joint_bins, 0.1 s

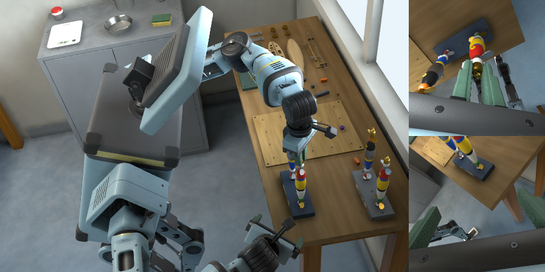R joints 67 87 -40 123 126 -54 -27, 418 -277 1071, 27 75 -60, 83 -50 -26, 110. L joints 135 -2 -100 68 114 -89 32, 502 -61 1098, 1 1 -100, -59 -81 -1, 14. Torso joints 444. Base. Camera 392 -972 2126, -12 71 -70, 99 1 -15

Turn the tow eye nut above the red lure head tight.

128 128 128 128 128 128 128 255 124 128 134 128 122 124 89 20 128 128 128 128
